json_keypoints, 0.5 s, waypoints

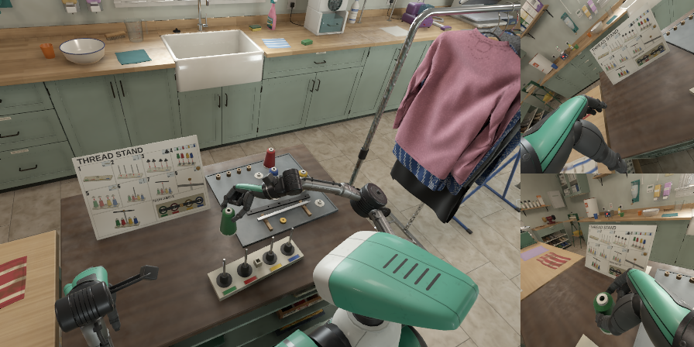R 545 125 222, -11 71 -70, 99 16 1, 22, tips 15 20 124, 15 69 125, 7 45 63, -11 42 56, -22 42 51. L 416 503 294, 0 0 -100, -100 0 0, 96, tips 15 12 123, 21 -106 124, 4 -106 125, -13 -107 122, -28 -104 102. Base. Camera 16 449 975, 57 -46 -68, -57 -82 8
{"right": {"points": [557.8, 39.9, 305.3, 524.3, 121.7, 221.4, 565.7, 128.3, 221.9], "thumb": [14.8, 19.9, 124.2], "index": [15.1, 68.8, 125.4], "middle": [6.7, 45.0, 62.5], "ring": [-10.5, 42.2, 56.1], "little": [-22.1, 41.8, 50.5]}, "left": {"points": [416.1, 502.1, 414.1, 358.1, 502.6, 294.1, 474.1, 502.6, 294.1], "thumb": [15.0, 12.0, 123.1], "index": [21.1, -105.7, 124.2], "middle": [4.0, -106.2, 125.3], "ring": [-12.5, -106.9, 121.5], "little": [-28.1, -104.4, 102.2]}, "base": [0.0, 0.0, 0.000]}

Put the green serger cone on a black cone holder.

{"right": {"points": [500.6, 91.6, 323.5, 465.2, 171.5, 240.2, 491.1, 178.6, 240.4], "thumb": [16.7, 37.6, 120.3], "index": [17.4, 51.9, 121.0], "middle": [6.7, 45.0, 62.4], "ring": [-10.7, 42.4, 56.0], "little": [-21.7, 41.8, 50.3]}, "left": {"points": [415.9, 502.1, 414.3, 357.9, 502.7, 294.3, 473.9, 502.6, 294.3]}}
